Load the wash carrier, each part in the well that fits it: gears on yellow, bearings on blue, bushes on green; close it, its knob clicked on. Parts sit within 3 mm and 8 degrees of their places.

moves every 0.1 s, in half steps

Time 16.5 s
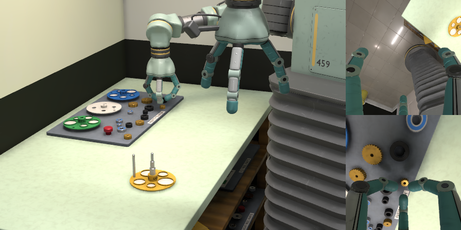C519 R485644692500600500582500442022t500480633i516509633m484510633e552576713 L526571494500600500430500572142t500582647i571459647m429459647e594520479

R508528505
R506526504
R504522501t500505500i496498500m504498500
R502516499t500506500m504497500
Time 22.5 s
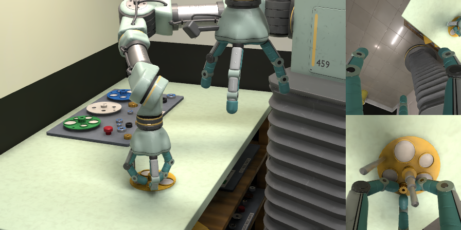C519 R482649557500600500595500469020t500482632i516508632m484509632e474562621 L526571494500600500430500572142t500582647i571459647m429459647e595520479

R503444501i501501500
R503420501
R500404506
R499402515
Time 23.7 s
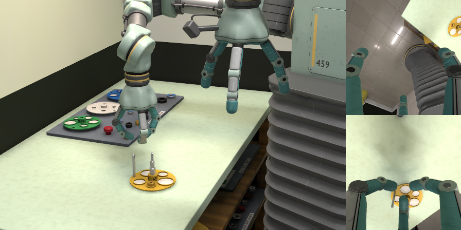C519 R473634590500600499597500476027t500478632i519510632m482511632e480554655 L526571494500600500430500572142t500582647i571459647m429459647e595520479

R466526636502490499500
R464528636502490499500
R464528636500490500500
R465528632501490502500
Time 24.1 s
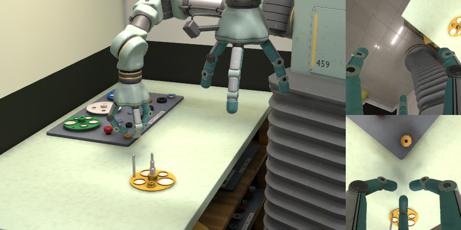C519 R467639611501600500598499481027t500478632i519510632m482511632e489560673 L526571494500600500430500572142t500582647i571459647m429459647e595520479

R469524620501492502500
R476520603501494502500
R481512577
R489508551502496499500
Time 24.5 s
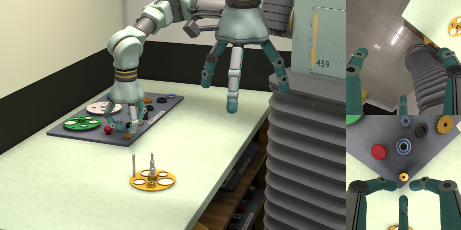C519 R464642626500600499599500484027t500478632i519510632m482511632e498564685 L526571494500600500430500572142t500582647i571459647m429459647e595520479

R494502530
hold
hold
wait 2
R502506499
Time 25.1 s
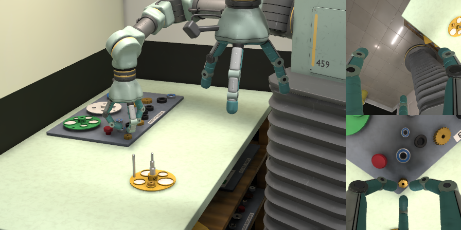C519 R463643629501600500599500485027t500478632i519510632m482511632e500565687 L526571494500600500430500572142t500582647i571459647m429459647e595520479

R502514499
R502524499
R503526501
R503526501499500503500
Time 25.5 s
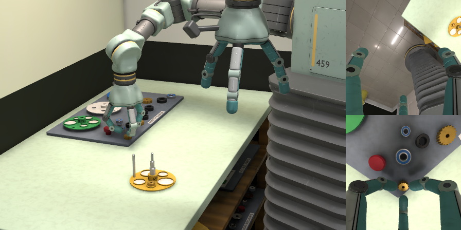C519 R463646630501600501599499485027t500478632i519510632m482511632e499565686 L526571494500600500430500572142t500582647i571459647m429459647e595520479

R502522499t500505500i496498500m503498500
R504516501m504498500
R504508499500500500500t500505500i496498500
Rt500504500i496498500m504498500
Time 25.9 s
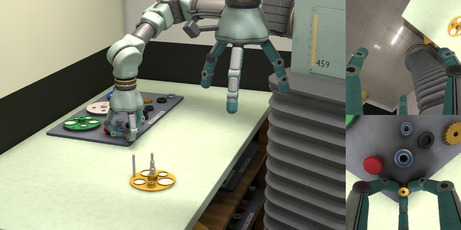C519 R463649629500600500599500485020t500483632i516509633m484509632e498565685 L526571494500600500430500572142t500582647i571459647m429459647e595520479

Rt500499500i498499499m501499499
R503500501t500502498i495497496m505497497
R503498501t500505496i491495493m508495494
R504488499m509495494
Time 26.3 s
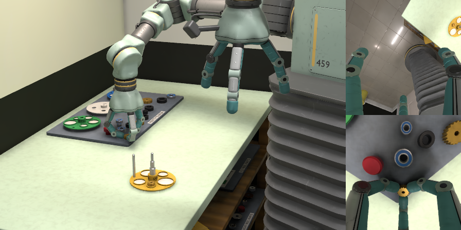C519 R463650629500600500599500485017t500484631i514507631m486508631e498565685 L526571494500600500430500572142t500582647i571459647m429459647e595520479

R507478491i492496495m508495495
R518470468
R531470440
R546474409
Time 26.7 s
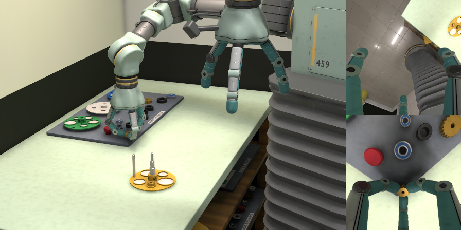C519 R464647626500600500599500485016t500484631i514507631m486508631e497564684 L526571494500600500430500572142t500582647i571459647m429459647e595520479

R555482388
R562488377
R564492372
R566492372
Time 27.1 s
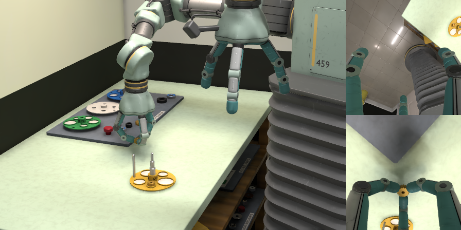C519 R472645607500600500599500485016t500484631i514507631m486508631e488562672 L526571493500600500430500572142t500582647i571459647m429459647e595520479

R568492371
R566492372
R565494374e454494368
R559496387500498500500e463494375
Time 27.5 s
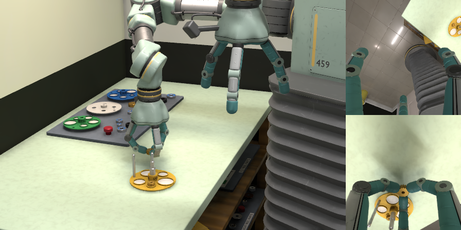C519 R481644590500600501599500485016t500484631i514507631m486508631e479560653 L526571494500600500430500572142t500582647i571459647m429459647e595520479

R552500402e474500386
R539504431e483506417
R526508454e491508441
R515506476
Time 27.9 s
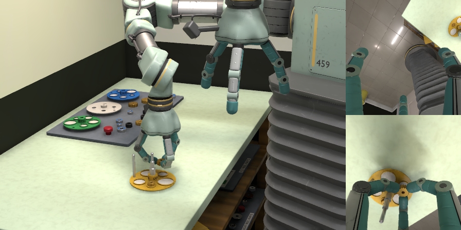C519 R488645575500600501599500486016t500484631i514507631m486508631e475560638 L526572493500600500430500572142t500582647i571459647m429459647e595520479

hold
R505500496497500499500
hold
hold
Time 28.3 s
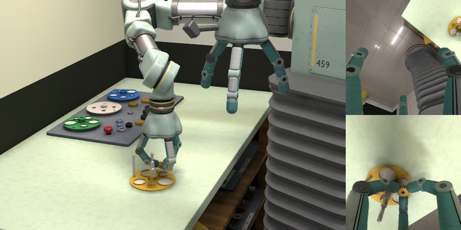C519 R489646573500600500599500486016t500484631i514507631m486508631e475561637 L526571494500600500430500572142t500582647i571459647m429459647e595520479

R503496501
R503498501
R503502501501500502500
R503508501
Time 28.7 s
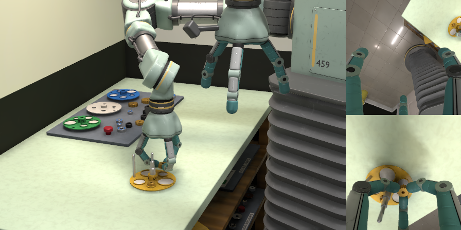C519 R489646573500600500599500486016t500484631i514507631m486508631e475561637 L526571494500600500430500572142t500582647i571459647m429459647e595520479

R503514501
R502516499i493496496m507494495
R502516499
R502512499t500504498i495497497m506496496
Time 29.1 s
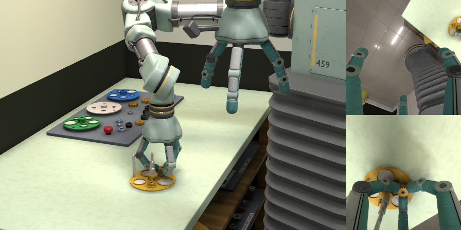C519 R489649573500600500599500486016t500484631i514507631m485508631e475562636 L526571494500600500430500572142t500582647i571459647m429459647e595520479

R502508499t500501499i498499499m502499499
Rt500499500i501500500m500501500
Rt500498500i502501500m498501500
Rt500497500i502502500m498502500
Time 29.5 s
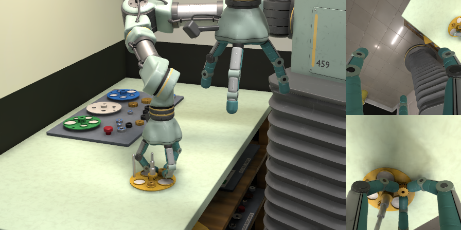C519 R489650573500600500599500486020t500482631i516508632m484509632e475563636 L526571494500600500430500572142t500582647i571459647m429459647e595520479

R504498501
R504496501
R503486503i502501500m499500500
R501476508t500499501m499500501
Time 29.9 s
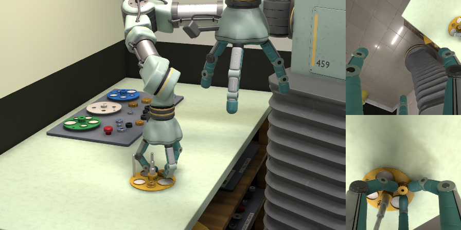C519 R489649573500600500599500486024t500480631i517509632m483510632e475563636 L526571494500600500430500572142t500582647i571459647m429459647e595520479

R495462532500502500500i502501501
R488458560500504500500t500497501i503502501m497502501
R479462595500510500500
R473474620500514500500
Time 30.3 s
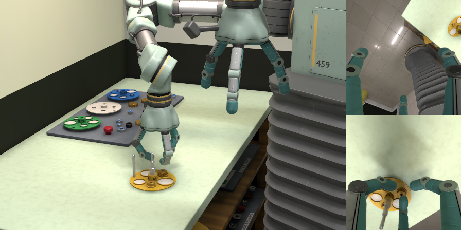C519 R486644582500600500599500483030t500477632i520511633m480511633e477561645 L526571494500600500430500572142t500582647i571459647m429459647e595520479

R470484634500518500500
R470492641500518500500
R468494641500520500500
R471496643502520499500
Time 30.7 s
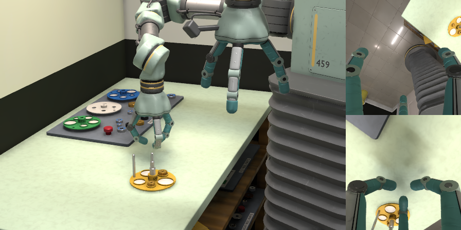C519 R481643604500600499596500473031t500477633i520511633m480512633e486562669 L526571494500600500430500572142t500582647i571459647m429459647e595520479

R469496643502522499500
R468494641503522501500
R469494643501522502500
R469494643501522502500e598526594
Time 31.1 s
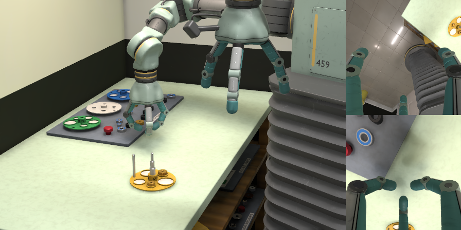C519 R476642626500600500593500462031t500477633i520511633m480512633e501565688 L526571494500600500430500572142t500582647i571459647m429459647e595520479

R469496643500520500500
R470496639500520500500
R473498625502516499500
R476496609502514499500
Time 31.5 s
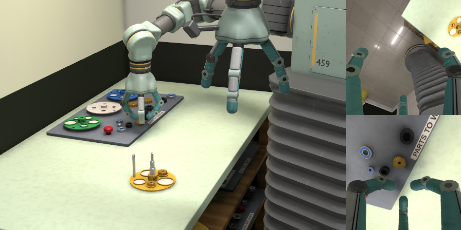C519 R472642648500600500588500453031t500477633i520511633m480512633e515568700 L526571494500600500430500572142t500582647i571459647m429459647e595520479

R483496583502510499500
R489496557
R495496532501504502500
R499496515
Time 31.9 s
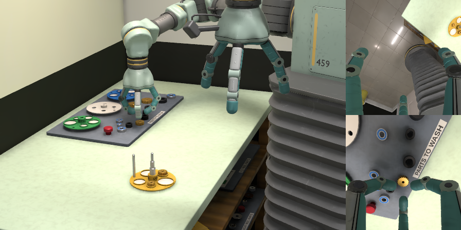C519 R470642656500600500586500450031t500477633i520511633m480512633e521568703 L526571494500600500430500572142t500582647i571459647m429459647e595520479

hold
hold
hold
R502504499
R502510499e494508496
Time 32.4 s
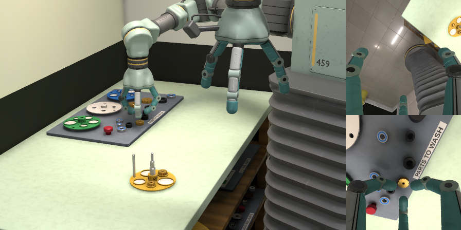C519 R470642657500600500586500449031t500477633i520511633m480512633e521568703 L526571494500600500430500572142t500582647i571459647m429459647e595520479

R502518499e494512496
R502522499e492508495
R503522501e492504495
R504518501t500505500i496498500m504498500e492502495
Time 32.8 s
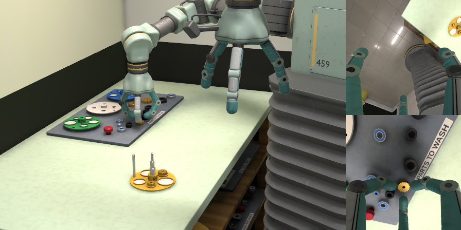C519 R469646657500600500586500449031t500477633i520511633m480512633e521570703 L526571494500600500430500572142t500582647i571459647m429459647e595520479

R504512501t500506500m504497500e494504496
R502508499i495498500m504497500
Rt500504500i495497500m505497500
R502500499t500500499i498499498m503499498
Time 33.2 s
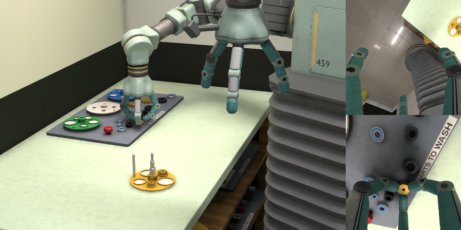C519 R469648657500600500586500449020t500483633i516509633m484509633e520570703 L526571494500600500430500572142t500582647i571459647m429459647e595520479

Rt500502498i496497497m504498497
R503496501i496498497
R502486499t500504498i495498497m505497497
R503472497i494497497
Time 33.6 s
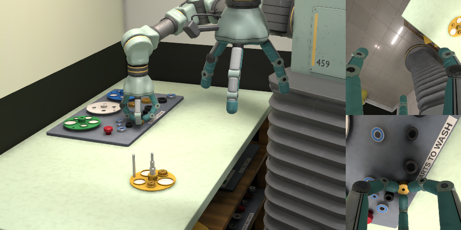C519 R469648657500600500586500449020t500482632i515509632m485509632e521570703 L526571494500600500430500572142t500582647i571459647m429459647e595520479

R504450477t500505498m506496497
R507434455500498500500t500505497i493496496m507496496
R509432418500492500500
R511440390500486500500
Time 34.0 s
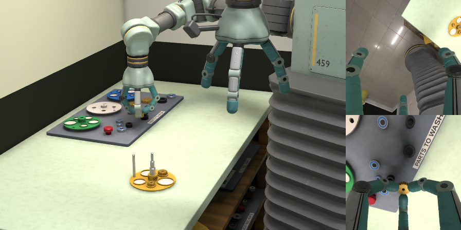C519 R470638649500600500587500451019t500483632i515509632m485509633e518568702 L526571494500600500430500572142t500582647i571459647m429459647e595520479

R512456370500480500500
R513468359500476500500
R514476357500474500500
R515480354500472500500
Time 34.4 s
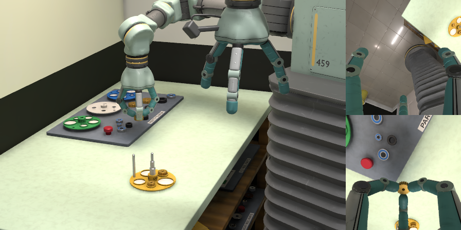C519 R471634628500600500593500462019t500483632i515509632m485509633e505565692 L526572494500600500430500572142t500582647i571459647m429459647e595520479

R515482354500470500500
R514482352500470500500
R514482352499470498500e416470373
R514482352500470500500e421466365
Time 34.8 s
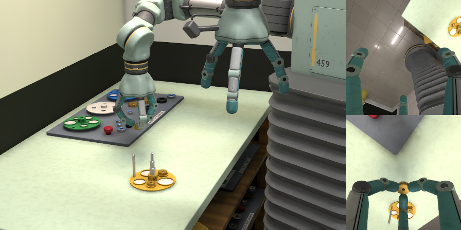C519 R472632608500600501597500476019t500483632i515509632m485509633e490561675 L526571494500600500430500572142t500582647i571459647m429459647e595520479

R515482354498472501500
R515482354498472501500
R515488354498472501500
R514496357500474500500
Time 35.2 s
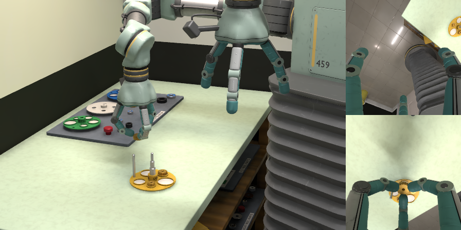C519 R474630582500600500600500493019t500483632i515509632m485509633e479556653 L526571494500600500430500572142t500582647i571459647m429459647e595520479

R513516366500478500500
R513536383500484500500
R510560417498490501500
R508572450498494501500
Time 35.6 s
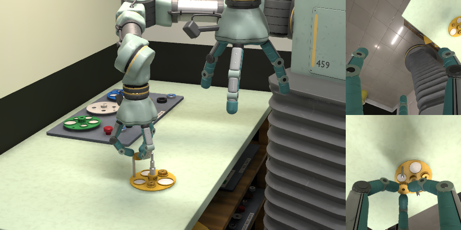C519 R475636564500600501600500502019t500483632i515509632m485509633e475558633 L526572493500600500430500572142t500582647i571459647m429459647e595520479

R505566479
R504550492
R504530499
hold
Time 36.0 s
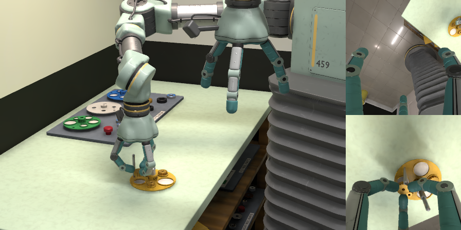C519 R475644563500600500600500503019t500483632i515509632m485509633e474563630 L526571494500600500430500572142t500582647i571459647m429459647e595520479

hold
Rm507495495
hold
hold
R503502501
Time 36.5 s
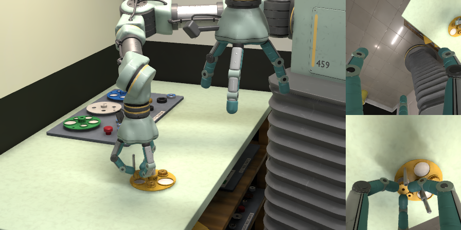C519 R475645563500600500600500503019t500483632i515509632m485509632e474563630 L526571494500600500430500572142t500582647i571459647m429459647e595520479

R503508501
R503514501
R502516499
R502514499
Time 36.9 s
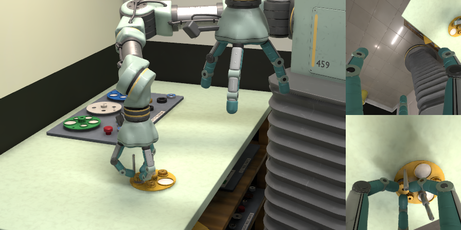C519 R475647563500600500600500503019t500482632i515509632m484509632e474565629 L526571494500600500430500572142t500582647i571459647m429459647e595520479

R502512499t500504497i495497497m505496496
Rt500501499i498499499m502499499
R504504501t500499500i501500500m499500500
Rt500498500i502501500m498501500
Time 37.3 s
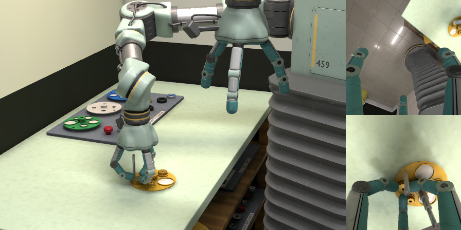C519 R475649563500600500600500503020t500482632i515509632m484508632e474566629 L526571494500600500430500572142t500582647i571459647m429459647e595520479

R503498501t500496500i503502500m497502500
R503486501t500497500
R503472503
R503444509
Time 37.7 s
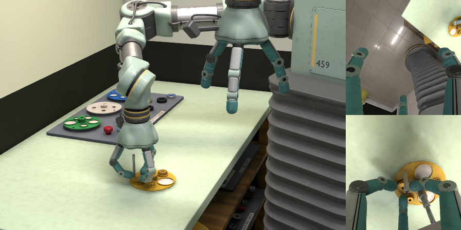C519 R475647563500600500600500503026t500479632i518510632m482510633e474565629 L526571494500600500430500572142t500582647i571459647m429459647e595520479

R503418520
R500402547e505448556
R500400577e512444579
R498416605
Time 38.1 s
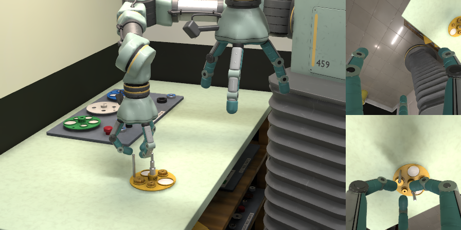C519 R474633570500600500600500503026t500479632i518511632m482510633e475558637 L526571494500600500430500572142t500582647i571459647m429459647e595520479

R499438626500498500500t500496500i503502500m497502500
R499462639t500493500i506504500m494504500
R499480643500496500500
R499496645502496499500i504502500
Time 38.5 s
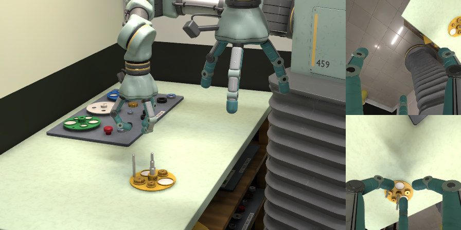C519 R474627589499600499600501504037t500473632i523513632m477513633e481556658 L526571494500600500430500572142t500582647i571459647m429459647e595520479

R499506645502494499500
R500512647
R499514645500494500500
R500516647
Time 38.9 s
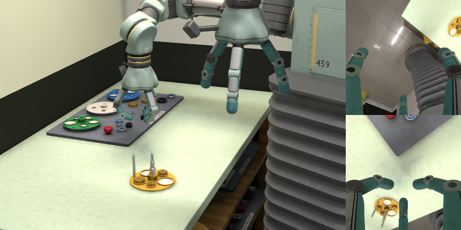C519 R474629614500600499600500507041t500472632i524514632m476514633e493561679 L526571494500600500430500572142t500582647i571459647m429459647e595520479

R500518647500494500500
R498518647502494499500
R498518647502494499500e601538585
R498516647503494501500
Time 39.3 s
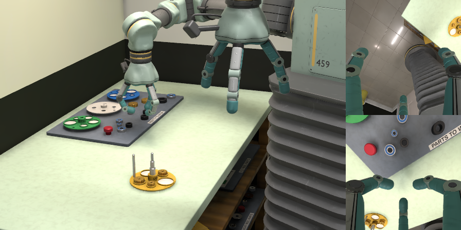C519 R473632637500600499600500510041t500472632i524514632m476514633e509567695 L526571494500600500430500572142t500582647i571459647m429459647e595520479

R499516645
R499516645501494502500
R498516647
R498516647500494500500e578504538
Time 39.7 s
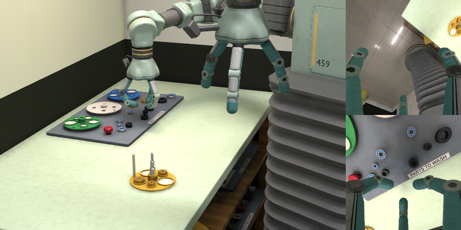C519 R473635660500600499599500513041t500472632i524514632m476514633e525570705 L526571494500600500430500572142t500582647i571459647m429459647e595520479

R498516647502494499500e571504532
R498516646
R498518647503494501500
R500518647
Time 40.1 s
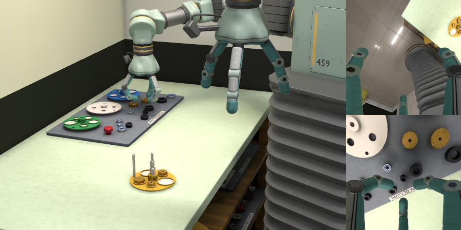C519 R473639683500600500599500516041t500472632i524514632m476514633e536570710 L526571494500600500430500572142t500582647i571459647m429459647e595520479

R499516643501494502500
R500514630e524498508
R499510613e512502504
R501508585e507506502
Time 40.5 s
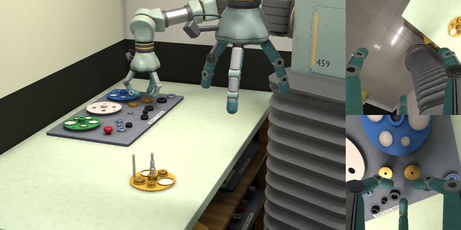C519 R472641703500600499598500518041t500472632i524514632m476514633e542570712 L526571494500600500430500572142t500582647i571459647m429459647e595520479

R502504559502498499500
R502500533
hold
hold
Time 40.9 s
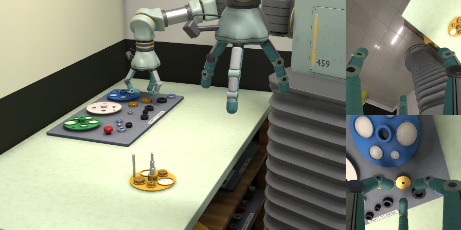C519 R472642709500600500598500518041t500472632i524514632m476514633e542570712 L526571494500600500430500572142t500582647i571459647m429459647e595520479

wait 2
R502504499
R502512499
R502520499
R502524499
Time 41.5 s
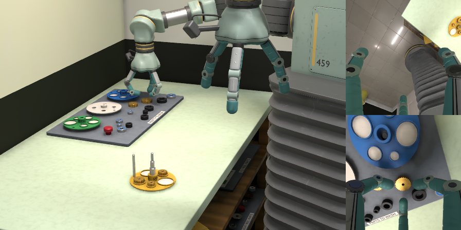C519 R472644709500600500598499518041t500472632i524514632m476514633e541570711 L526571494500600500430500572142t500582647i571459647m429459647e595520479

R502522499
R502520499t500505500i497498500m504498500
R504512501t500506500i496498500m504497500
R504508501i496498500m504497500
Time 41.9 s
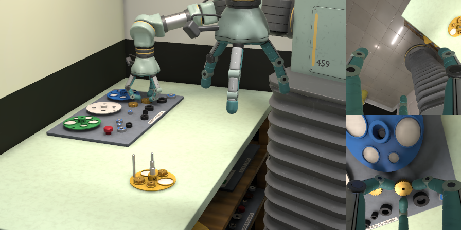C519 R472647709501600500598499519035t500475632i522513632m478513633e541572711 L526571494500600500430500572142t500582647i571459647m429459647e595520479

Rt500503500i496498500m504497500
Rt500502500i497498500
Rt500499499i499499499m502499499
R502496499t500501498i496498497m504498497
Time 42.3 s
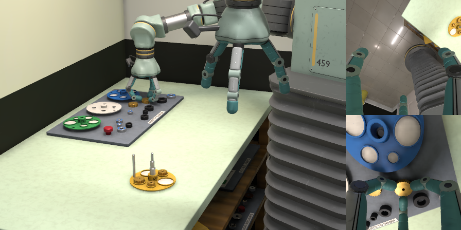C519 R472648709500600500598500518030t500477633i520511633m480511633e541572711 L526571494500600500430500572142t500582647i571459647m429459647e595520479

R502488495
R503478484t500503499i496498498m504498498
R509470454t500504499i495497498m505497498e503496501
R514468422
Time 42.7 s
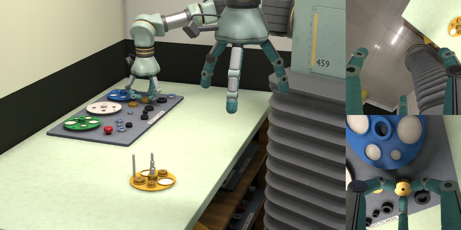C519 R472646707500600500598500518029t500477632i520511632m481511632e541571711 L526571494500600500430500572142t500582647i571459647m429459647e595520479

R519470389t500504498
R522474367i494497497m506496497
R524476355t500505497i493496496m507496496e476506492
R524478349498500501500
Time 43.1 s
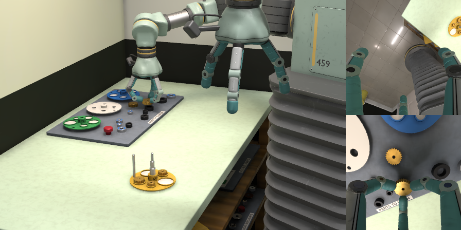C519 R475642688500600501598500519029t500477633i519511632m481511633e540571711 L526571494500600500430500572142t500582647i571459647m429459647e595520479

R524478349
R526478348
R526478348e428502471
R526478348500502500500e416506462
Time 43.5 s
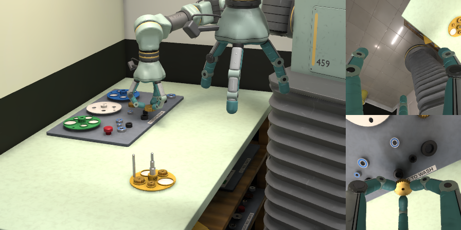C519 R478639664500600500598500518029t500477632i519511632m481511633e532571708 L526571494500600500430500572142t500582647i571459647m429459647e594520479

R526480348
R524478349
R524478351
R526478350
